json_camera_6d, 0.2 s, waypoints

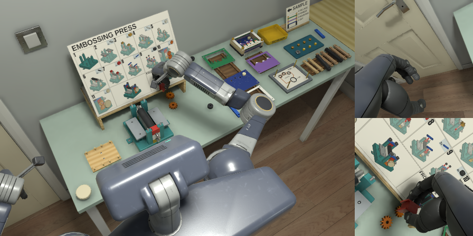R -56 -136 1272, 12 49 86, -68 -59 43, 15, tips 15 31 124, 24 61 125, 6 62 125, -10 42 56, -22 41 51. L -494 227 976, 0 59 81, 78 51 -37, 37, tips 15 -20 124, 24 -72 125, 6 -73 125, -10 -40 66, -21 -39 59. Base. Camera 1124, 0 -59 -81
{"right": {"position": [-0.056, -0.136, 1.272], "rotation": [-0.724, 0.637, -0.265, -0.680, -0.593, 0.432], "gripper": 0.015, "thumb": [0.015, 0.031, 0.124], "index": [0.024, 0.061, 0.125], "middle": [0.006, 0.062, 0.125], "ring": [-0.010, 0.042, 0.056], "little": [-0.022, 0.041, 0.051]}, "left": {"position": [-0.494, 0.227, 0.976], "rotation": [0.629, -0.630, 0.456, 0.778, 0.506, -0.373], "gripper": 0.037, "thumb": [0.015, -0.020, 0.124], "index": [0.024, -0.072, 0.125], "middle": [0.006, -0.073, 0.125], "ring": [-0.010, -0.040, 0.066], "little": [-0.021, -0.039, 0.059]}, "base": [0.000, 0.000, 0.000]}

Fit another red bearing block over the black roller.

{"right": {"position": [-0.107, -0.122, 1.245], "rotation": [-0.789, 0.572, -0.227, -0.602, -0.644, 0.471], "gripper": 0.001, "thumb": [0.017, 0.053, 0.116], "index": [0.022, 0.048, 0.121], "middle": [0.005, 0.052, 0.120], "ring": [-0.010, 0.042, 0.056], "little": [-0.021, 0.042, 0.052]}, "left": {"position": [-0.495, 0.227, 0.976], "rotation": [0.629, -0.630, 0.456, 0.777, 0.506, -0.373], "gripper": 0.037, "thumb": [0.015, -0.020, 0.125], "index": [0.024, -0.072, 0.125], "middle": [0.006, -0.073, 0.125], "ring": [-0.010, -0.040, 0.065], "little": [-0.021, -0.039, 0.059]}, "base": [0.000, 0.000, 0.000]}
